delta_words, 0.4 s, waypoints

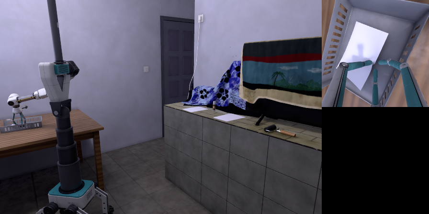R -1394 610 1998, -9 96 27, 32 28 -91, 24, tips 0 -18 199, 16 9 200, -16 9 200. Base. Camera 1403, 0 22 97, 100 2 0

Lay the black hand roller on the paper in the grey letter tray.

R right 18 up 131 near 2 tipnear 5 tipright 2 close 1t500500500i500500500m500500500 B500500500
